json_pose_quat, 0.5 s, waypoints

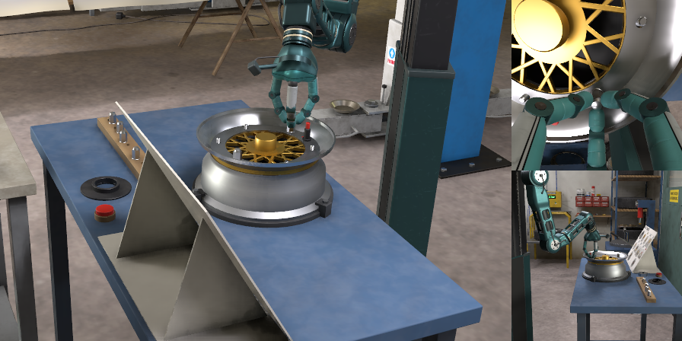R 204 354 137, -1 -1 -100, -10 -99 1, 11, tips 0 -14 152, 13 7 151, -11 6 151. Base. Camera 265 2001 813, 1 -90 -44, -100 -3 4
{"arm": {"position": [0.204, 0.354, 0.137], "rotation": [0.005, 0.999, -0.052, -0.002], "gripper": 0.011, "thumb": [0.000, -0.014, 0.152], "index": [0.013, 0.007, 0.151], "middle": [-0.011, 0.006, 0.151]}, "base": [0.000, 0.000, 0.000]}

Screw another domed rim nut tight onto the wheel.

{"arm": {"position": [0.205, 0.353, 0.137], "rotation": [0.005, 0.932, 0.362, 0.000], "thumb": [0.000, -0.013, 0.153], "index": [0.012, 0.007, 0.153], "middle": [-0.012, 0.006, 0.153]}}
